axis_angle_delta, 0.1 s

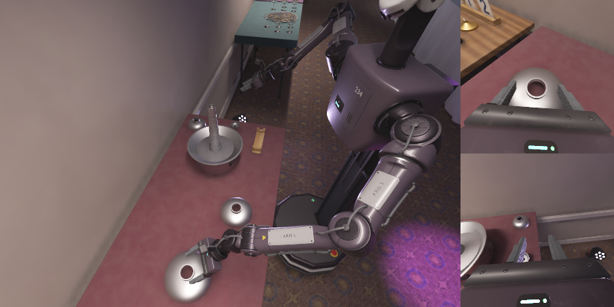R 399 -542 260, 76 -31 -58, -38 -93 0, 46. L 721 335 91, 77 13 -62, 17 -99 0, 86. Base. Camera 591 591 984, -6 -66 -75, -99 11 -2

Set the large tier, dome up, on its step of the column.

right position: 0.0 0.0 0.0
left position: 0.6 0.0 -1.1; rotation: -0.23 -0.68 -0.70 0.1; gripper: 7.4
base: 0.0 0.0 0.0
